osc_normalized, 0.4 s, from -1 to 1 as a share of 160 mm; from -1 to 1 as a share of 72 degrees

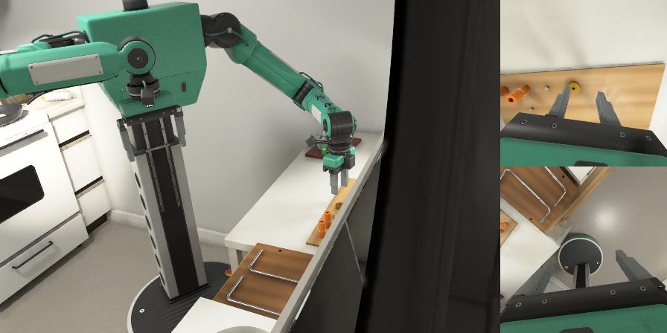R 485 -125 370, 0 0 -100, 0 -100 0, 110. L 465 407 71, -2 0 -100, -35 94 1, 46. Base. Camera 1375 -326 724, -81 39 -43, 48 87 -11

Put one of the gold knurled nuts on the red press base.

[-0.002, -0.002, 0.000, 0.000, 0.000, 0.000, -1.00, 0.092, -0.068, -0.039, 0.000, 0.000, -0.037, 0.16, 0.000, 0.000, 0.000]
